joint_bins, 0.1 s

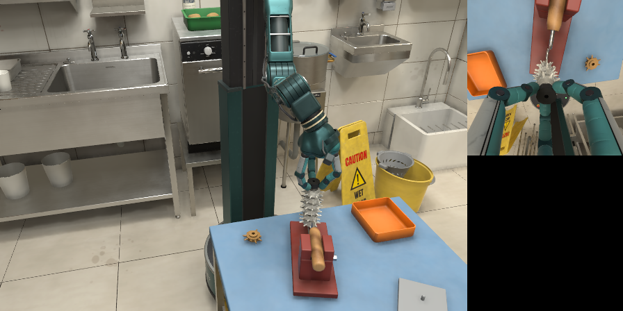R joints 23 36 76 35 -90 124, 595 -144 1034, 0 -1 -100, -77 -64 1, 25, tips 0 -20 152, 19 11 152, -18 10 151. Torso joints 830. Base. Camera 1275 -638 1591, -80 33 -50, 39 92 -2

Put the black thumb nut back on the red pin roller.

123 122 138 106 141 164 17 128 128 128 128 128 128 128 128 128 128 128 128 128
